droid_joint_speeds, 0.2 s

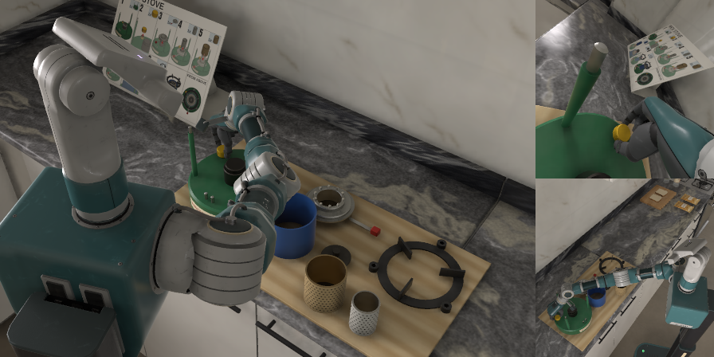R joints 63 -2 -54 31 60 -49 -24, 724 78 91, 0 0 -100, 71 71 0, 15, tips 14 25 125, 15 66 125, 7 45 69, -10 42 62, -21 41 56. Torso joints 890. Base. Camera -463 -373 1150, 71 20 -68, 26 -96 0

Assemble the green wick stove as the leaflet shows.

[0.00, 0.00, 0.00, -0.01, 0.00, 0.00, 0.00, 0.78, -0.009, -0.055, 0.005, -0.001, 0.054, 0.009, 0.000, 0.000, 0.000, 0.000, 0.000, 0.000, 0.000, 0.000, 0.000, 0.000, 0.000, 0.000, 0.00]
